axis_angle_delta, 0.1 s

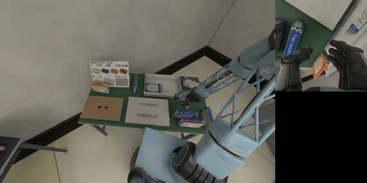R 555 -1 179, 33 7 -94, 72 63 30, 49, tips 0 -37 176, 30 35 178, 0 35 179, -30 35 178. Base. Camera 7 225 1019, 52 17 -83, 32 -95 0

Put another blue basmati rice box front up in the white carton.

position: -2.8 -3.6 0.5; rotation: 0.05 0.65 -0.76 14.2; gripper: 4.9; thumb: 0.0 0.0 0.0; index: 0.0 0.0 0.0; middle: 0.0 0.0 -0.1; ring: 0.0 0.0 0.0
base: 0.0 0.0 0.0
